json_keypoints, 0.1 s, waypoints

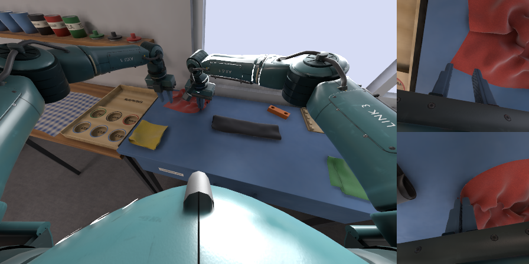R 601 -11 833, 22 -6 -97, 33 94 2, 2. L 633 151 841, 13 -4 -99, -20 -98 2, 34. Base. Head 0 49. Camera 107 0 1210, 66 0 -75, 0 -100 0
{"right": {"points": [574.6, -4.4, 949.6, 597.0, -21.4, 832.4, 604.3, -0.9, 832.8]}, "left": {"points": [617.5, 155.9, 960.2, 627.7, 124.2, 841.8, 638.7, 177.1, 840.9]}, "base": [0.0, 0.0, 0.000], "head": [0.002, 0.851]}

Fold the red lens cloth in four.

{"right": {"points": [575.9, -3.7, 949.6, 597.9, -19.7, 832.3, 604.8, -1.0, 832.7]}, "left": {"points": [625.3, 148.0, 951.1, 629.2, 113.7, 831.5, 640.4, 178.8, 831.4]}, "base": [-0.1, -0.1, 0.000]}
